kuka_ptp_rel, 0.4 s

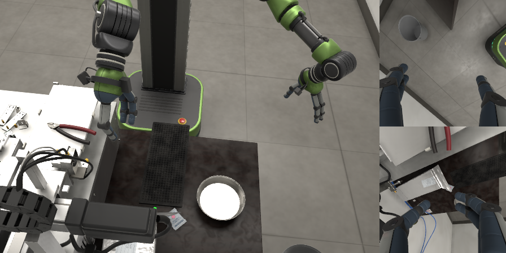R joints -19 59 38 -26 -51 -132, 852 18 1102, 25 13 -96, -94 29 -20, 47, tips 0 -33 146, 12 31 147, -12 31 146. L joints 41 37 41 0 -112 0, 487 577 840, 8 7 -99, -75 -65 -11, 126, tips 0 75 145, 12 -74 147, -12 -74 147. Torso joints 713. Camera 1324 181 1740, -61 0 -79, -8 99 6

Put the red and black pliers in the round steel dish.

R: PTP_REL {A1 4.70, A2 2.32, A3 -5.35, A4 5.01, A5 -4.81, A6 -11.20}
R: GRIP(50.7)
L: PTP_REL {A1 0.04, A2 0.09, A3 -0.19, A4 0.00, A5 0.09, A6 -0.05}
